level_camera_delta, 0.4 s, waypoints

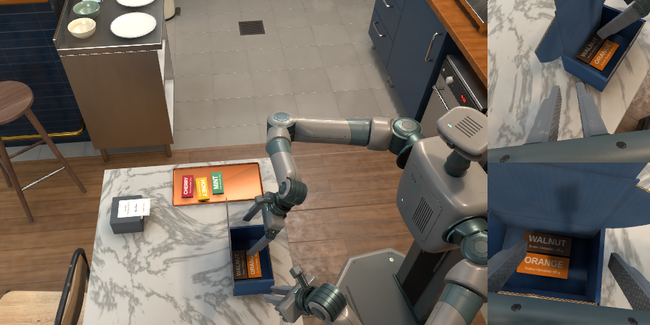R 8 1314 824, -51 86 -5, -10 0 100, 124. L 70 1236 575, -47 77 44, 68 0 73, 24. Base. Camera 1439, -1 75 66, 100 1 0

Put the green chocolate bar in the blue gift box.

R455496672500500505500 L500500501500500500500 B500500500
